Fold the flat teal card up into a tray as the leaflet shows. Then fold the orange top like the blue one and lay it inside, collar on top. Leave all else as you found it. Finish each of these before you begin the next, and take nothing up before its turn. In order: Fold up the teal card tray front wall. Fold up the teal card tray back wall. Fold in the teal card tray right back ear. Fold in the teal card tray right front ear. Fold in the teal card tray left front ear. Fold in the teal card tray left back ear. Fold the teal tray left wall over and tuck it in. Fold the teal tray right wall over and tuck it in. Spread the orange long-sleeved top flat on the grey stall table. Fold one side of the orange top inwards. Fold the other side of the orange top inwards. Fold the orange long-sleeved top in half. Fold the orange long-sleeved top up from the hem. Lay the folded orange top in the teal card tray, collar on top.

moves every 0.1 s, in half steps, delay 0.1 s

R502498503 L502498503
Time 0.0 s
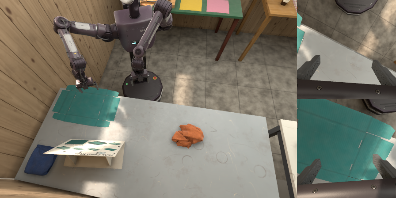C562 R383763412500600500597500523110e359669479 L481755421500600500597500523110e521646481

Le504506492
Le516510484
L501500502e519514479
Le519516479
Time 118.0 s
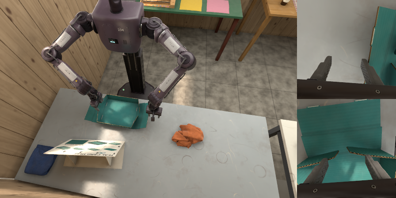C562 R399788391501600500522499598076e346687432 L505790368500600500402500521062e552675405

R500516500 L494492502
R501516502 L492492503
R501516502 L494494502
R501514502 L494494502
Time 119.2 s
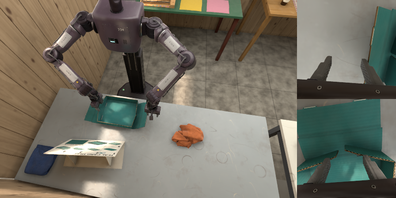C562 R398791391500600501522499598069e347688431 L502786369500600500402500520061e552674404

L480488507
L479488508e484490487
L476488507e484490487
L475488506e486498490
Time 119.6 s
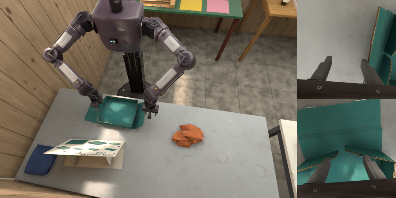C562 R398791391499600501522499598069e347688431 L499783370500600500402500518061e551672403

L475488506
L475488506
L473490507
L471490508
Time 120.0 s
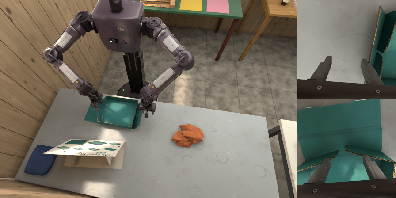C562 R398791391500600501522499598069e347688431 L493780371500600500402500518061e549672402

L472492505
L472492505500498500500
L470492506
L472494505
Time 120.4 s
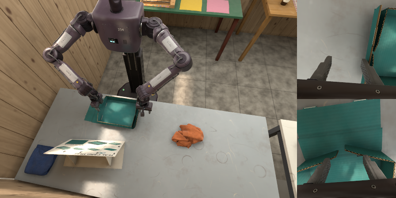C562 R398791391500600501522499598069e347688431 L487778372499600500402500518061e545672400

L472496505
L472498505
L472498505
L472500505
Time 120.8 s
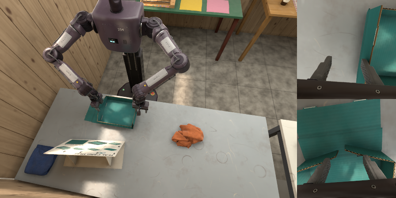C562 R398791391500600501522499598069e347688431 L481777373499600500402500518061e541672398

L475502506
L476504505
L476506505
L476508505
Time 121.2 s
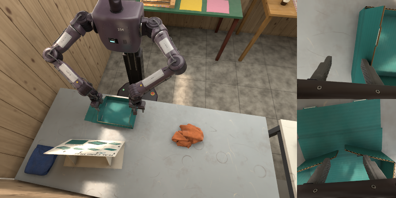C562 R398791391500600501522499598069e347688431 L475777374500600500402500518061e537673396

L479510505
L479512505
L479514505
L481514504
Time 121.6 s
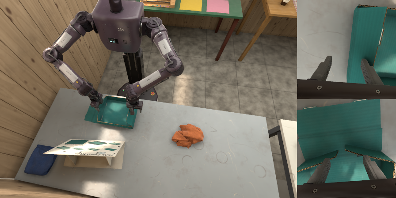C562 R398791391500600501522499598069e347688431 L471779375500600500402500517061e533675394

hold
L494504502
hold
hold
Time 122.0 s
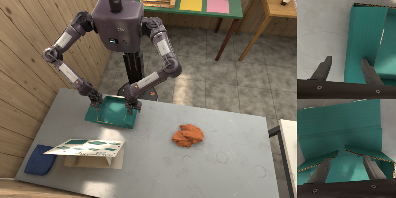C562 R398791391500600501522499598069e347688431 L469781375500600500402500517061e531676394

L494506502
L490512503
L487514502
L488516504
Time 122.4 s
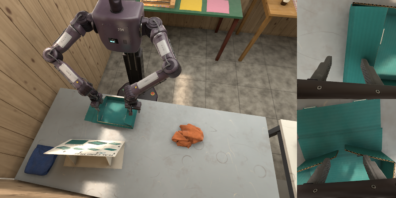C562 R398791391500600501522499598069e347688431 L468783375500600500402500517061e530677394

L490518503
L490520503e482506496
L494522502
L497522502
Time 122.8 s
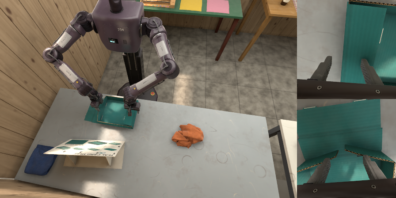C562 R398791391500600501522499598069e347688431 L466786376500600500402500517061e527679393

L500522500
L503522500
L504520499
L507518500
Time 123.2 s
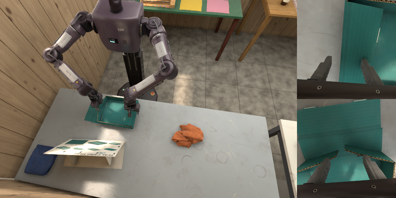C562 R398791391500600501522499598069e347688431 L466791376499600500402499518061e526681393

L506512501
hold
hold
L503510500500500497495
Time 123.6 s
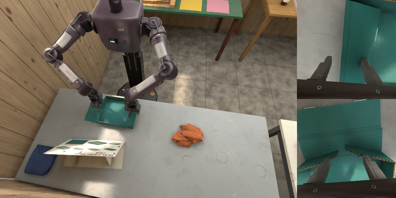C562 R398791391500600501522499598069e347688431 L466793376499600500402499518062e526682393

L503514500
L503516500500500500492
L506516501
L507516500
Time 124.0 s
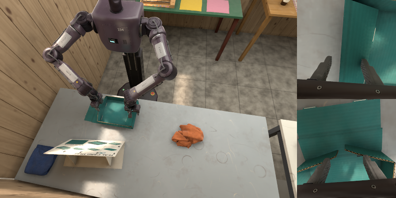C562 R398791391500600501522499598069e347688431 L466794376499600500402499518062e525683393

L508516501500500497492
L506516501
L508514501500500497492
hold
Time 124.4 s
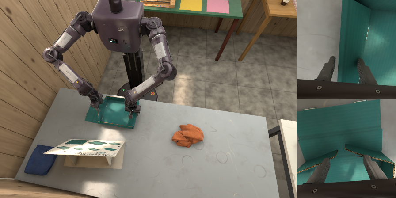C562 R398791391500600500522500598071e347688431 L466797375499600500402499518046e525684393

hold
hold
L513506501499500498492
L517510500499500498487
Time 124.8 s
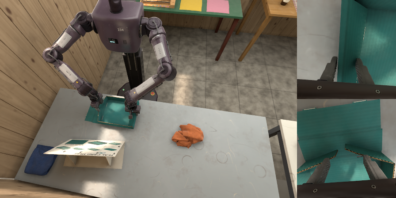C562 R399791391500600500522500598070e347688432 L466797375499600500402499518038e524685393

L516510498
L512508499502500499493
L513508498
L514508500500500497490
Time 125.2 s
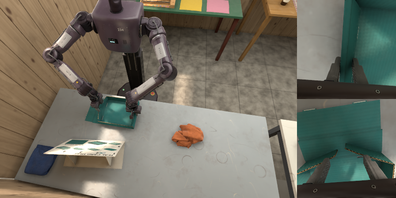C562 R398791391500600500522500598070e347688432 L468798375499600500402499518023e525685394

L516510498
L518510497500500497490
L516510498499500496500
R504508502
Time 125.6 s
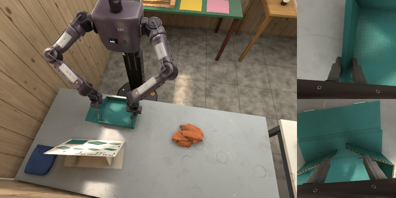C562 R398791391500600501522499598070e347689431 L468798375497600500402497518020e527685394

L514510500
hold
hold
L513506501
L510502500
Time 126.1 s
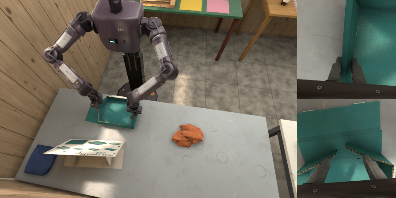C562 R398791391500600501522499598071e347689431 L468798375497600500402497518019e527685394

L510498500
L508496501
L506496501
hold
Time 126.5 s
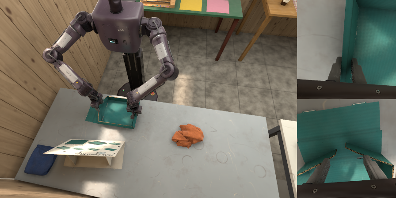C562 R398791391500600501522499598071e347689431 L469798375498600500402498517019e527685394

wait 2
L501500502499500496510
L497500502499500496508
L494504502
L492508503
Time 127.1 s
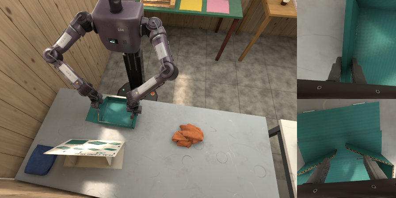C562 R398791391500600501522499598071e347689432 L469798375499600500402499517019e527684394

L497512502
L501516502
L501518502
L500518503
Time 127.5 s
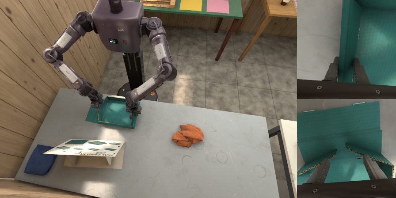C562 R399791391500600501522499598071e347689431 L468800375500600500402500517028e525686394

L501514502500500500497
L501510502500502500492
L503510500500500500504
L506510501499500498490
